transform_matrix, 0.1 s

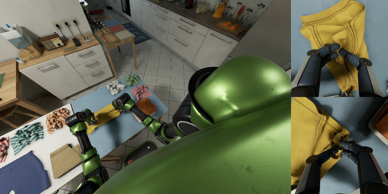R 501 -69 845, 0 0 -100, -79 -61 0, 0, tips 0 -8 141, 12 9 144, -12 8 144. L 547 159 851, 0 0 -100, 91 -42 0, 0, tips 0 7 142, 12 -8 144, -12 -8 144. Base. Camera 89 -39 1637, 43 -31 -85, -58 -82 0
right matrix: 0.609 -0.793 -0.001 0.501 -0.793 -0.609 -0.001 -0.069 0.000 0.002 -1.000 0.845; gripper: 0.000; thumb: 0.000 -0.008 0.141; index: 0.012 0.009 0.144; middle: -0.012 0.008 0.144
left matrix: 0.416 0.910 -0.001 0.547 0.910 -0.416 -0.002 0.159 -0.002 0.000 -1.000 0.851; gripper: 0.000; thumb: 0.000 0.007 0.142; index: 0.012 -0.008 0.144; middle: -0.012 -0.008 0.144
base: 0.000 0.000 0.000

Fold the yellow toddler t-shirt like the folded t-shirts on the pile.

right matrix: 0.609 -0.793 -0.001 0.502 -0.793 -0.609 -0.001 -0.068 0.000 0.002 -1.000 0.845; thumb: 0.000 0.003 0.137; index: 0.012 0.000 0.140; middle: -0.012 -0.001 0.141
left matrix: 0.416 0.910 -0.001 0.546 0.910 -0.416 -0.002 0.159 -0.002 0.000 -1.000 0.850; thumb: 0.000 -0.007 0.135; index: 0.012 0.004 0.139; middle: -0.012 0.004 0.139
